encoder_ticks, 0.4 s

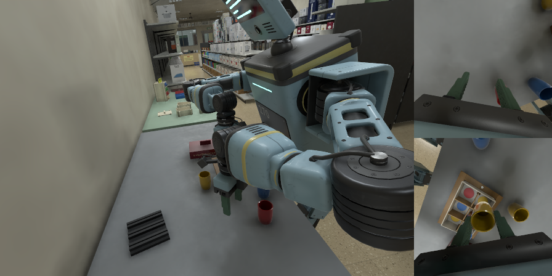R joints 102 16 -91 128 -96 91 -22, 276 -17 135, 0 0 -100, 72 70 0, 46. L joints 104 63 -99 136 -100 83 28, 331 252 109, 1 0 -100, -71 -70 -1, 58. Torso joints 473. Base. Camera 434 695 546, -10 -90 -43, -98 16 -10
3214,2225,1007,3506,956,3081,1801,46,3236,2766,927,3596,914,2993,2371,58,473,0,0,2048

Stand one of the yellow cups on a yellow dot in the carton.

3171,2226,957,3492,885,3055,1792,42,3236,2766,927,3596,913,2993,2371,58,473,0,0,2048
